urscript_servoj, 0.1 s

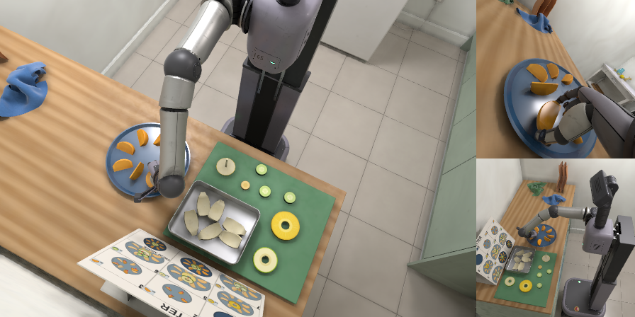R joints 98 -2 22 53 130 83 -8, 540 -160 32, 14 -15 -98, -71 -70 1, 37, tips 13 6 104, 12 74 105, 5 38 54, -9 36 49. Torso joints 828. Base. Camera 800 160 1016, -42 -11 -90, -44 89 10
servoj([1.7096, -0.0278, 0.3757, 0.9196, 2.2677, 1.4502, -0.1318])
rq_move(138)
set_thumb([0.013, 0.006, 0.104])
set_index([0.012, 0.074, 0.105])
set_middle([0.005, 0.038, 0.054])
set_ring([-0.009, 0.036, 0.049])
set_torso([0.828])
set_base([0.000, 0.000, 0.0000])

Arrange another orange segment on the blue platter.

servoj([1.6849, -0.0365, 0.3757, 0.9130, 2.2639, 1.4366, -0.1169])
rq_move(186)
set_thumb([0.013, 0.014, 0.104])
set_index([0.013, 0.067, 0.105])
set_middle([0.005, 0.037, 0.054])
set_ring([-0.009, 0.035, 0.049])
set_base([0.000, 0.000, 0.0001])
